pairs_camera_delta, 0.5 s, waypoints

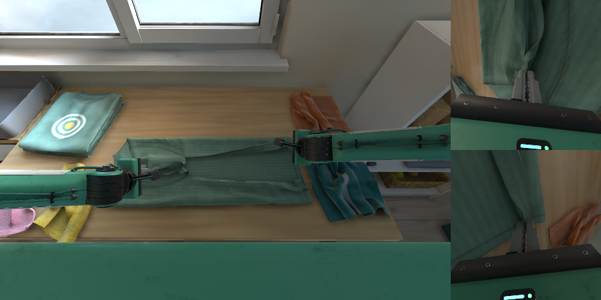R 251 -13 721, 0 -4 100, 1 -100 -4, 4. L -274 75 644, 0 -5 100, 0 100 5, 3. Base. Head 0 54. Camera 1356, 0 -58 -81

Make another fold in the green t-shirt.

R: position x=+0 y=+1 z=-3 rotation rx=-0.2 ry=+0.4 rz=-0.3 grip=+4 | L: position x=+0 y=+10 z=-6 rotation rx=-4.5 ry=+0.3 rz=+0.3 grip=+15 | base forward=+0 left=+0 turn_left=+0.0
